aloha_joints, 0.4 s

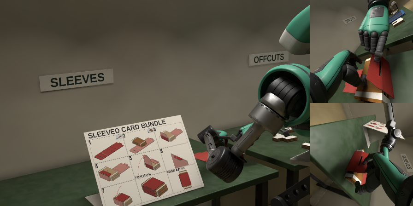R joints 29 54 -50 125 45 -44 -41, 432 -77 63, 57 -1 -82, 3 100 1, 40, tips 15 9 115, 16 86 116, 6 44 74, -10 40 67, -22 39 60. L joints 32 31 -44 97 78 -39 -43, 492 -21 59, 19 -43 -88, -35 81 -47, 25, tips 15 -22 119, 15 -79 126, 6 -43 74, -10 -40 66, -21 -39 59. Torso joints 259. Base. Camera -623 1305 634, 75 -63 -20, -65 -76 -4
[0.559, 0.544, -0.764, 1.701, 1.362, -0.684, -0.747, 0.26, 0.015, -0.022, 0.119, 0.015, -0.079, 0.126, 0.006, -0.043, 0.074, -0.010, -0.040, 0.066, -0.021, -0.039, 0.059, 0.506, 0.937, -0.869, 2.189, 0.791, -0.770, -0.713, 0.42, 0.015, 0.009, 0.115, 0.016, 0.086, 0.116, 0.006, 0.044, 0.074, -0.010, 0.040, 0.067, -0.022, 0.039, 0.060, 0.259, 0.000, 0.000, 0.000]

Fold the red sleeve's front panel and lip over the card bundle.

[0.549, 0.536, -0.769, 1.681, 1.374, -0.678, -0.771, 0.45, 0.019, -0.004, 0.122, 0.015, -0.080, 0.125, 0.006, -0.043, 0.075, -0.010, -0.040, 0.066, -0.021, -0.039, 0.059, 0.508, 0.932, -0.881, 2.124, 0.816, -0.728, -0.759, 0.40, 0.014, 0.009, 0.115, 0.014, 0.081, 0.116, 0.006, 0.044, 0.074, -0.010, 0.040, 0.067, -0.022, 0.039, 0.060, 0.259, 0.000, 0.000, 0.000]
